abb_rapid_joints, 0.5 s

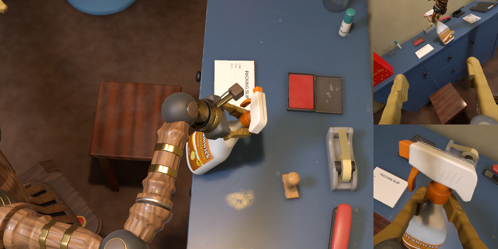R joints 122 61 69 99 68 71 70, 588 -410 981, 64 -24 -73, -45 -89 -10, 29. L joints 158 67 51 129 -38 -32 154, 382 128 1115, 38 -83 -40, -92 -38 -9, 100. Torso joints 256. Camera 125 -799 2201, 27 34 -90, 76 -65 -2
T_ROB_R: MoveAbsJ [121.9,61.3,68.7,99.0,68.3,70.9,69.7], vmax, fine, tool0;
T_ROB_R: g_MoveTo 28.9;
T_ROB_L: MoveAbsJ [158.1,67.4,51.3,128.6,-38.2,-31.6,154.1], vmax, fine, tool0;
T_ROB_L: g_MoveTo 100.0;
Set_torso [255.9];

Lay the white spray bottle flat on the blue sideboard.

T_ROB_R: MoveAbsJ [106.8,50.1,68.8,65.0,84.7,58.7,53.6], vmax, fine, tool0;
T_ROB_R: g_MoveTo 20.0;
T_ROB_L: MoveAbsJ [158.1,67.4,51.4,128.5,-38.2,-31.8,154.0], vmax, fine, tool0;
